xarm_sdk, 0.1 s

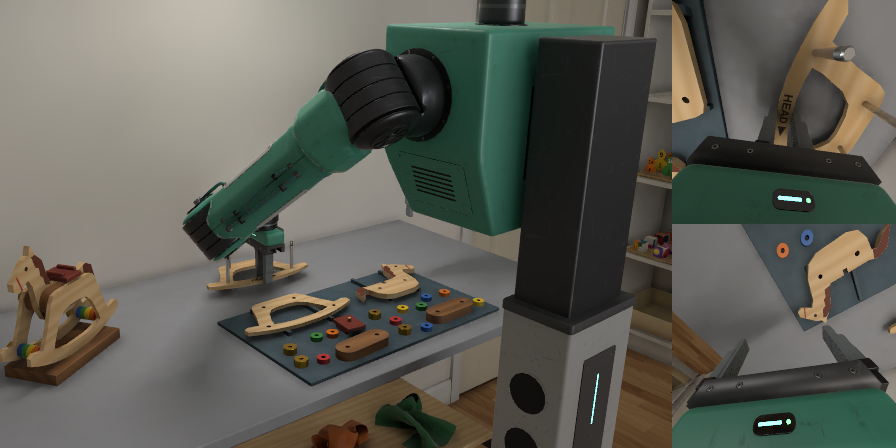R 446 -302 176, 0 1 -100, 36 93 1, 110. L 633 57 32, 0 -1 -100, 100 -8 0, 21. Base. Camera -684 951 673, 73 -61 -31, -64 -77 2
right.set_servo_cartesian([445.7, -302.0, 176.1, 179.6, 0.1, 159.1])
right.set_gripper_position(850)
left.set_servo_cartesian([632.6, 57.4, 32.3, 180.0, 0.3, 85.2])
left.set_gripper_position(159)
base.move(0.0, 0.0, 0.0)

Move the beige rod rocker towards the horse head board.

right.set_servo_cartesian([445.8, -302.1, 175.9, 179.7, 0.1, 159.1])
left.set_servo_cartesian([597.4, 17.6, 32.0, 180.0, 0.2, 87.7])
left.set_gripper_position(77)
base.move(0.1, 0.2, 0.0)
